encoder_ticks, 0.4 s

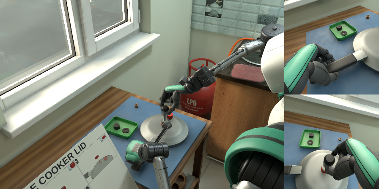R joints 116 47 -114 122 51 -54 108, 514 -49 132, 9 39 -92, 99 -15 4, 13, tips 15 28 124, 15 67 125, 7 45 62, -10 43 56, -22 42 51. L joints 14 39 -17 128 30 -71 53, 478 146 45, 9 -40 -91, -99 -13 -4, 26, tips 15 -25 124, 21 -67 126, 4 -66 125, -12 -65 121, -28 -63 108. Torso joints 229. Base. Camera -2 690 819, 54 -62 -56, -76 -64 -3
3371,2580,756,3433,2629,1433,3279,13,15,28,124,15,67,125,7,45,62,-10,43,56,-22,42,51,2202,2497,1859,3510,2391,1243,2651,26,15,-25,124,21,-67,126,4,-66,125,-12,-65,121,-28,-63,108,229,0,0,2048

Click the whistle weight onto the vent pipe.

3359,2575,755,3432,2606,1434,3293,0,18,56,113,20,39,114,7,44,63,-10,43,56,-21,41,52,2203,2496,1859,3510,2389,1242,2653,11,18,-56,113,21,-49,120,4,-60,123,-12,-64,121,-27,-60,108,229,0,0,2048
